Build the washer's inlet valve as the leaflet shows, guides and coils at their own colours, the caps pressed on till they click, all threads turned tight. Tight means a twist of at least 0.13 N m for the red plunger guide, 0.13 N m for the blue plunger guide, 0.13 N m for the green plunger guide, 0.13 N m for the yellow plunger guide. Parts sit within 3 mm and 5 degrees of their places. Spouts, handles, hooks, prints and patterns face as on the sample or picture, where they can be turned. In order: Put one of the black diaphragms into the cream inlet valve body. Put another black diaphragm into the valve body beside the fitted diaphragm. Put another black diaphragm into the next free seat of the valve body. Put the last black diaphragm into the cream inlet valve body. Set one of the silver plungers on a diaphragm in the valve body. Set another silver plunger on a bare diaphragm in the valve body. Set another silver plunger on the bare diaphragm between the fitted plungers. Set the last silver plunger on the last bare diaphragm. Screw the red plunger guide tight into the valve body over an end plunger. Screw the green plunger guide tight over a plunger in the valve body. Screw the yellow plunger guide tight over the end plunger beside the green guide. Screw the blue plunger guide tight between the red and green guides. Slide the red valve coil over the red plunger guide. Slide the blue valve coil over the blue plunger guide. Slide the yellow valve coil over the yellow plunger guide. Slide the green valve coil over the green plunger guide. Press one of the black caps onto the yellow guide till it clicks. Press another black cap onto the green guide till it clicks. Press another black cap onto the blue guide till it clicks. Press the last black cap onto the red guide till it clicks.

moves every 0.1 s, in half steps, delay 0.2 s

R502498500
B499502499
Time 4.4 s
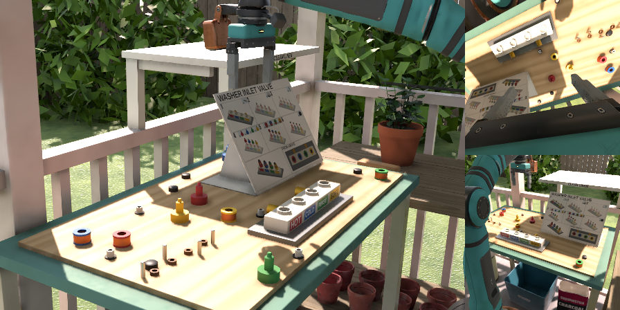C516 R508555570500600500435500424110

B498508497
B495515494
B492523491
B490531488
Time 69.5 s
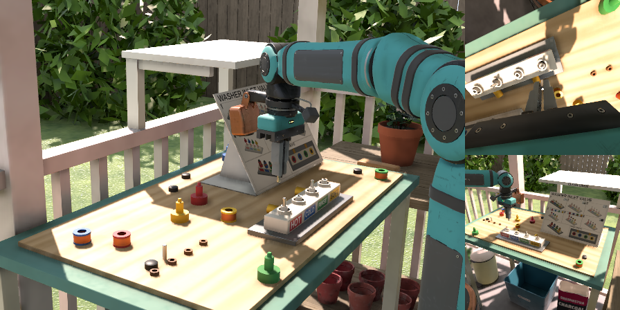C516 R526598549500600500436500423006

R538532531
R515526511
hold
R500502500500500500500
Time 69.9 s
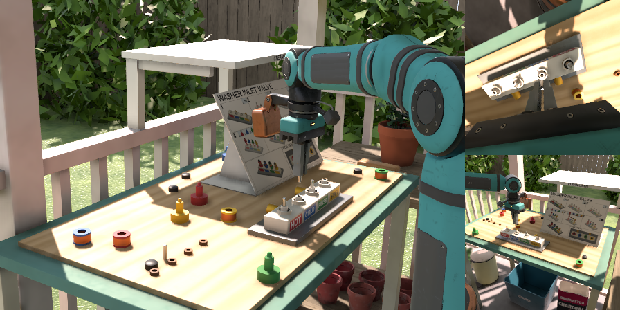C516 R537603559500600500436500423006

hold
hold
hold
hold
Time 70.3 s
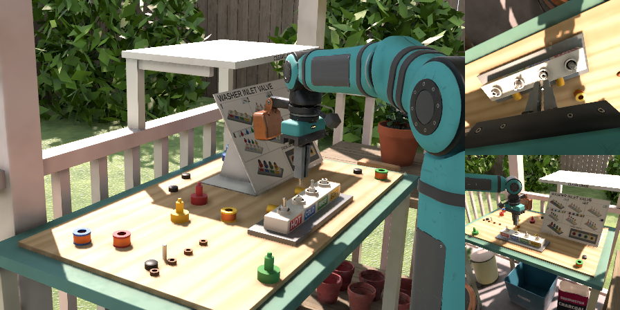C516 R537604559500600500436500423006

R498498496
R496498496
hold
hold
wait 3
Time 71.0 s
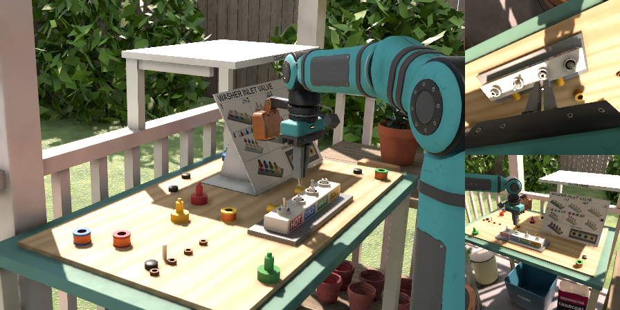C516 R537604559500600500436500423006

hold
R500512496
R500524496
R500530498
R500526498
R500522498
R500520498
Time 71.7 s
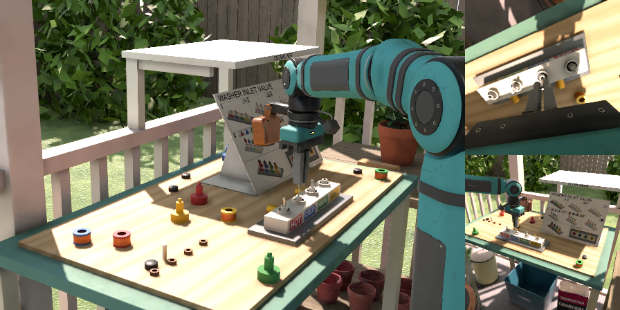C516 R537608559500600500436500423006

R500518498
R500516498
hold
R500502498
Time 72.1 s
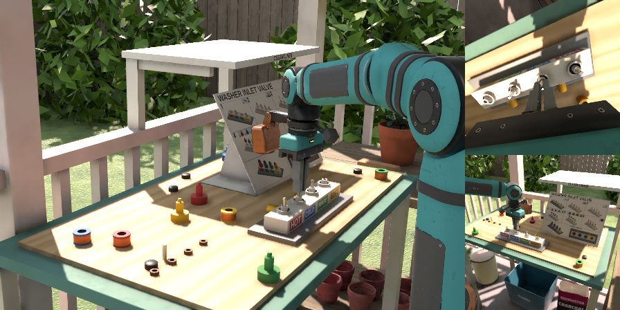C516 R537612559500600500436500423006

hold
hold
R500498498500500500513
hold
hold
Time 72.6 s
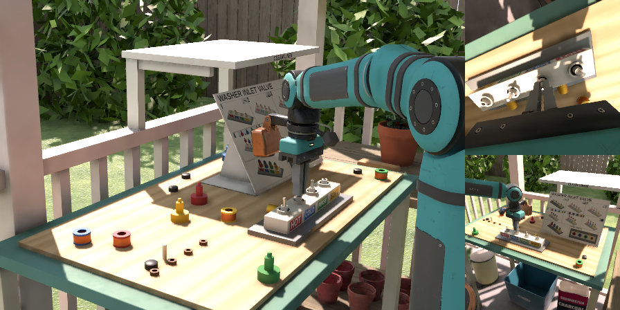C516 R537613559500600500436500423006

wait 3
R500478498
R496460494
R476446480
R453446462502500500504
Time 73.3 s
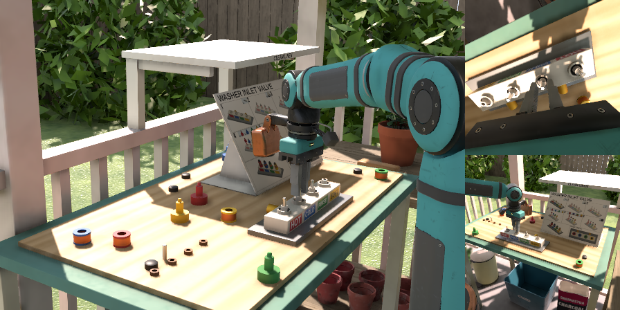C516 R537612559500600499436500423019

R426462444
R411478431
R404494426
R402500426
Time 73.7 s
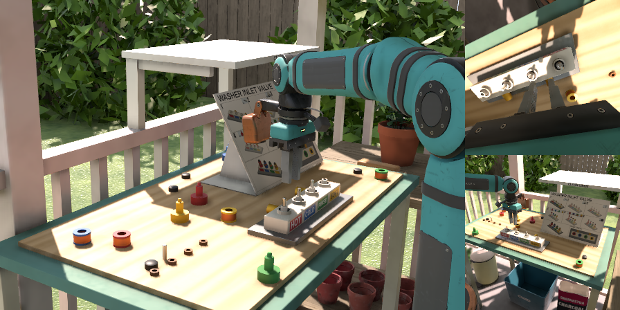C516 R529604553500600500436500423023

R402502426
R402502424
R402504424
R402506424
